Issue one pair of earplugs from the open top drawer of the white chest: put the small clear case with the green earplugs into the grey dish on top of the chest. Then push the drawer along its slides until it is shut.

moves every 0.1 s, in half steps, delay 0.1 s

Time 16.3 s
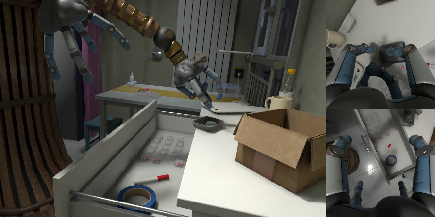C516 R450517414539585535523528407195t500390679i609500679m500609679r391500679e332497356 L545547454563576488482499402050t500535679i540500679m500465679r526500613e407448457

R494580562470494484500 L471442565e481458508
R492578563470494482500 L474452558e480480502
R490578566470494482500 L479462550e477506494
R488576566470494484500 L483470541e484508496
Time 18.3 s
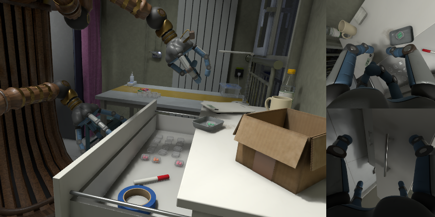C516 R446601472573567483530447421195t500390679i609500679m500609679r391500679e357543388 L536530473563577488482500402050t500535679i540500679m500465679r526500613e398438458

R506508500
hold
hold
hold
hold
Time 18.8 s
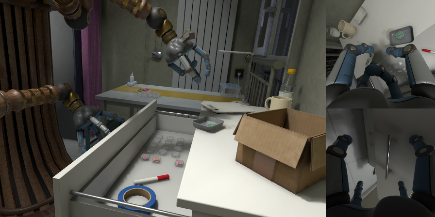C516 R448603472573567483530447420195t500390679i609500679m500609679r391500679e357544389 L536530473563577488482500402050t500535679i540500679m500465679r526500613e398438458

hold
R499496502
hold
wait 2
R510500499 Lt500505500m500495500r463500552
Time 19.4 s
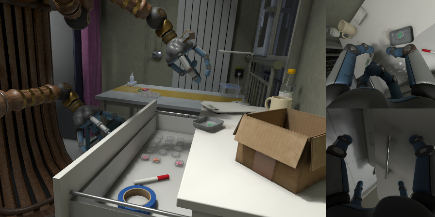C516 R448602472573567483530447420195t500390679i609500679m500609679r391500679e357544389 L536530473563577488482500402050t500535679i540500679m500465679r526500613e398438458

R520500498499498502500 Lt500510500i505500500m500489500r431500565
R526500496e515490500 Lt500515500i511500500m500484500r431500554
R529500493499500498500e515490500 Lt500517500i516500500m500482500r450500522
R547502488e515490500 Lt500517500i518500500m500482500r465500506
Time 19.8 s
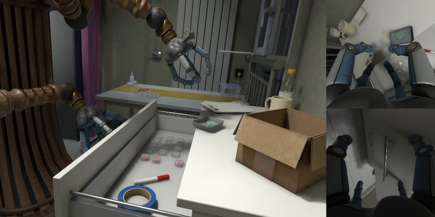C516 R451602472573567483530447421195t500390679i608498679m496608679r391500679e358544389 L536530473563577488482500402075t500548679i546500679m500453679r465500676e398438458

R564504483i503503499m505503499e521488502 Lt500517500i519500500m500482500r473500502
R580504480501500502500i504504499m506504499e530486503 Lt500514500i515500500m500485500r479500501
R589506477i505505499m507504499e535484506 L502502501r488500500
R599504476499498502500i505505498m508504499e541482511
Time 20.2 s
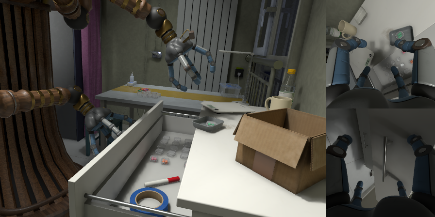C516 R463603469575564483528446421195t500390679i607497680m497608679r391500679e362542390 L536530473563577488482500402115t500568679i567500679m500433679r434500679e398439458

R603502475498498501500i505505498m507504499e545478512 L499498502
R603502475500500500500m508504499e548478515
R601500476500500500500i505504498e548478515
R601500476m508503498e549476519
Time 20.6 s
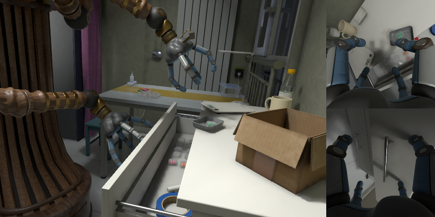C516 R484604464577562483527445421195t500390679i609499679m498610679r391500679e370540393 L536530473563577488482500402120t500570679i569500679m500431679r430500679e398439458

R603498475498498501500i505504498e550476521
R601498476498498501500e551474524
R598498477500498500500m508503499e552474526
R590498479500498500500i505504499m508502499e549476525
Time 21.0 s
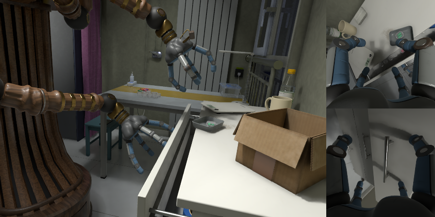C516 R504604460578560482526444422195t500390679i609500679m499610678r391500679e379537398 L536530473563577488482500402120t500570679i569500679m500431679r430500679e398438458

R578498483498498499500e545478524
R564496485e538480522
R553496488i505504498e533480519
R539494492m507501500e527482515
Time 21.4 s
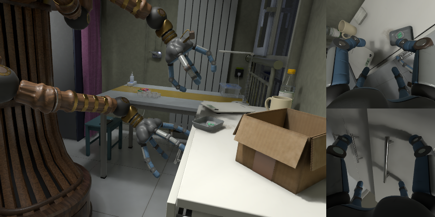C516 R518605456579558482524442422195t500390679i609500680m500610678r391500679e386534403 L536530473563577488482500402120t500570679i569500679m500431679r430500679e397438458

R529494493e522484512
R525496494e520486511
R525496494i506504497e522484510
R524496495m506501500
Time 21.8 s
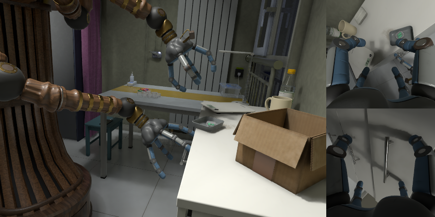C516 R523605455579558482524442422195t500390679i609501680m501611679r391500679e390533406 L536530473563577488482500402120t500570679i569500679m500431679r430500679e397438458

R522494496m506500500
hold
Rm506500500
hold
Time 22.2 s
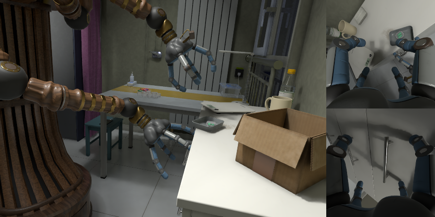C516 R525604455580558482524442422195t500390679i609500679m500610679r391500679e391532407 L536530473563577488482500402120t500570679i569500679m500431679r430500679e397438458

hold
R502492499
R492488500m506500499
R476480505i504502498m505501499
R459474510i498498501m501501499e486492475
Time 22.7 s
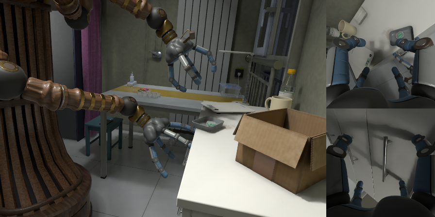C516 R524603455579558482525442422195t500390679i614504677m505609679r391500679e390532406 L537530473563577488482500402120t500570679i569500679m500431679r430500679e398438458

R443468513i496497502m496500500e478494469
R434462516m495500500e473496466 L499496502
R436462515i497498501m495500500e474498470 L499498502
R441466513e476500476
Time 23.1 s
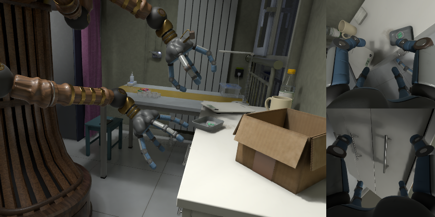C516 R511595458579559483526443422195t500390679i611501679m502610679r391500679e385531399 L537530473563577488482500402120t500570679i569500679m500431679r430500679e397438458

R452472512m499500500e480500481
R461478510e486500488
R471484507e491500492
R481488506e496500495
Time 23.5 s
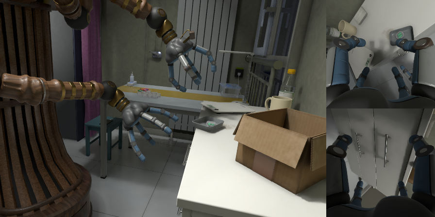C516 R502590460579559483526443422195t500390679i610500679m500610679r391500679e380531394 L537530473563577488482500402120t500570679i569500679m500431679r430500679e398438458

Re499500498
hold
R498498501
hold
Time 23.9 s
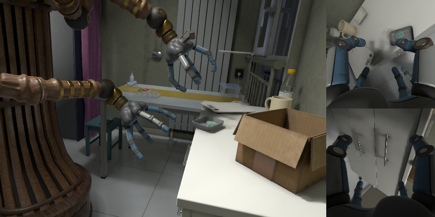C516 R500589460579559482526443422195t500390679i610500679m500610679r391500679e380531393 L537530473563577488482500402120t500570679i569500679m500431679r430500679e398438458

R499498502
hold
hold
hold
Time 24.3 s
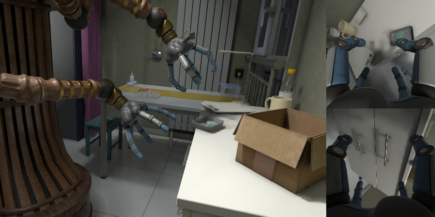C516 R500589460579559482526443422195t500390679i610500679m500610679r391500679e380531393 L537530473563577488482500402120t500570679i569500679m500431679r430500679e397438458

hold
hold
hold
hold
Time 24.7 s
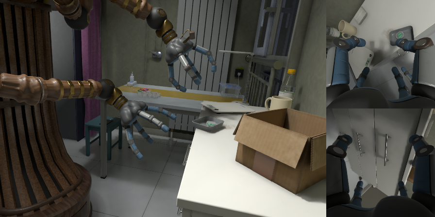C516 R500589460579559482526443422195t500390679i610500679m500610679r391500679e380531393 L537530473563577488482500402120t500570679i569500679m500431679r430500679e397438458

done
